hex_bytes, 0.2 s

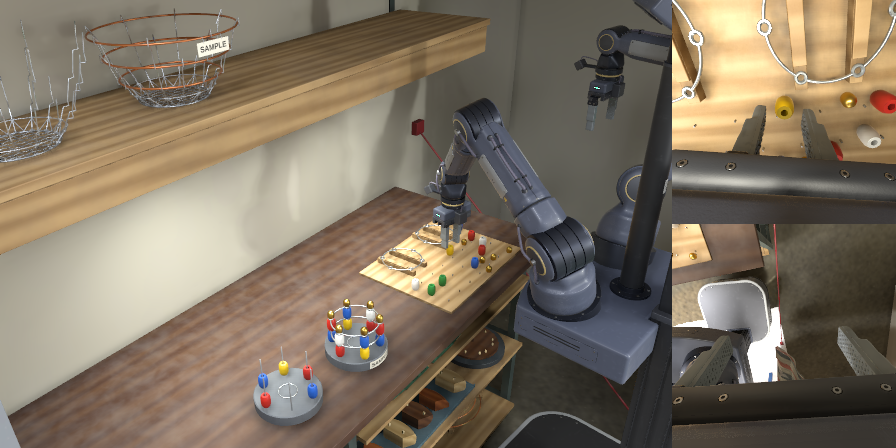R 723 615 1658, 0 100 0, 73 0 69, 110. L 299 937 1560, 0 100 0, 80 0 60, 36. Base. Camera 993, -2 48 87, 100 4 0

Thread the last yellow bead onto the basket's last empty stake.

8008008008008008000008077F98CB800800800AB2800800800
